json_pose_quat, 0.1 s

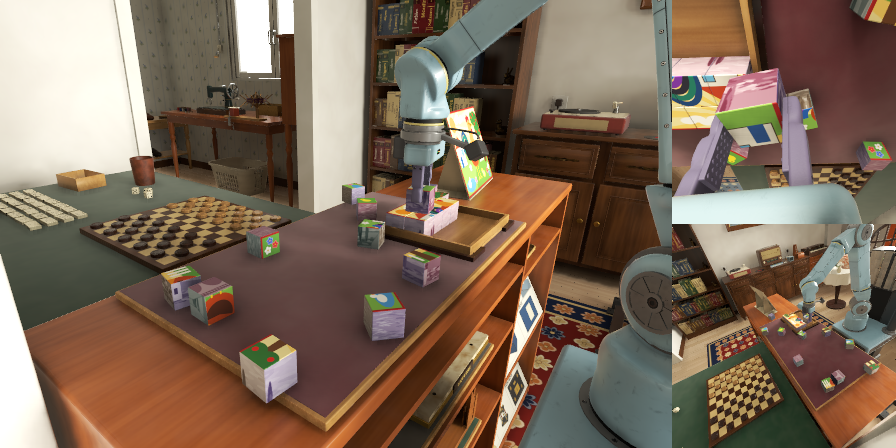R 433 -55 116, 0 1 -100, -20 98 1, 39. Base. Camera 125 559 309, 58 -74 -34, -78 -62 0
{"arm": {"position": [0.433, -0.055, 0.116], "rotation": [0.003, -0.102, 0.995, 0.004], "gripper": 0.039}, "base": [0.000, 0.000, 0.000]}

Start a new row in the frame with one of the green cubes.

{"arm": {"position": [0.413, -0.086, 0.109], "rotation": [0.000, -0.028, 1.000, 0.001], "gripper": 0.029}}
